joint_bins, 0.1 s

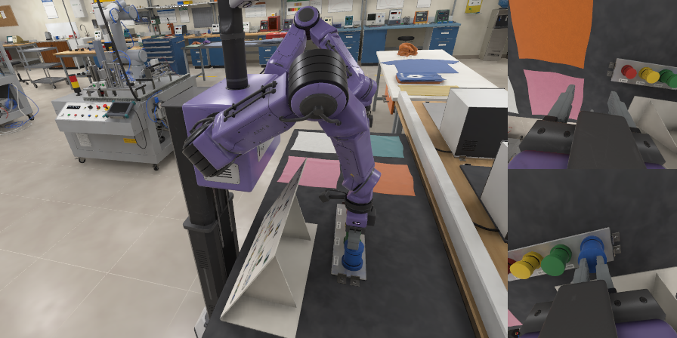R joints 129 12 29 118 -54 -39 80, 400 -118 892, 0 0 -100, -1 -100 0, 18. L joints 160 42 14 131 -43 -62 62, 384 254 1014, 1 0 -100, -1 -100 0, 64. Torso joints 798. Base. Camera 369 -780 1502, -31 81 -50, 95 31 -7

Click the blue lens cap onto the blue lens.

127 127 128 127 127 129 128 48 128 128 128 128 128 128 128 173 128 128 128 128
